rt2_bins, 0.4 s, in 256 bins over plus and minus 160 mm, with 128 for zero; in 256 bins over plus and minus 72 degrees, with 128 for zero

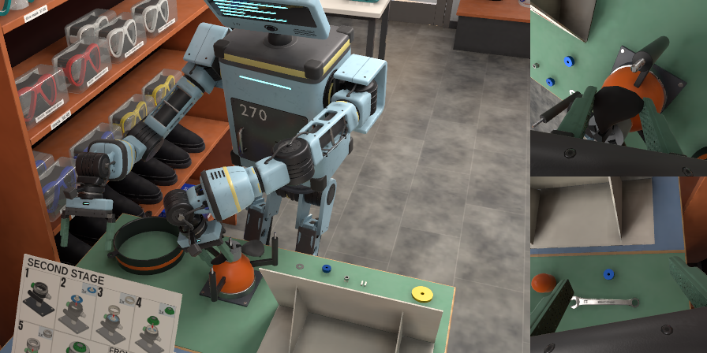R 671 -217 195, 55 22 -81, 38 -93 0, 110. L 509 95 155, -31 32 -90, 30 -86 -41, 50. Base. Camera 1529 845 1259, -71 -43 -56, -51 86 -1

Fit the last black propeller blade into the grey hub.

0 128 128 128 128 128 128 0 128 128 122 128 128 128 162 128 128 128
